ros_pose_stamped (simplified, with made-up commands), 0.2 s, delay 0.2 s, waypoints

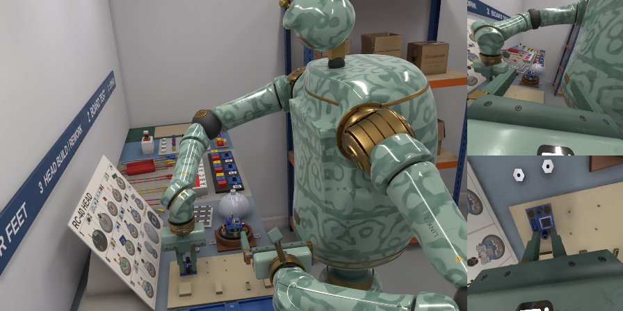R 444 -28 26, -1 -2 -100, -100 -2 1, 22. L 243 144 208, 2 -100 -1, -100 -2 0, 110. Base. Camera 380 923 718, -8 -92 -37, -99 11 -7
right_pose: {position: {x: 0.4436, y: -0.0277, z: 0.0261}, orientation: {x: 0.714, y: -0.701, z: 0.003, w: 0.008}}
right_gripper: {position: 0.0220}
left_pose: {position: {x: 0.2434, y: 0.1437, z: 0.2081}, orientation: {x: 0.505, y: -0.497, z: 0.504, w: 0.493}}
left_gripper: {position: 0.1100}
base: {forward: 0.0000, left: 0.0000, turn_left: 0.000}

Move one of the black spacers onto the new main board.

right_pose: {position: {x: 0.4356, y: -0.0337, z: 0.0455}, orientation: {x: 0.716, y: -0.698, z: 0.004, w: 0.008}}
right_gripper: {position: 0.0090}
left_pose: {position: {x: 0.2433, y: 0.1437, z: 0.2081}, orientation: {x: 0.504, y: -0.498, z: 0.503, w: 0.495}}
base: {forward: 0.0003, left: -0.0002, turn_left: 0.000}
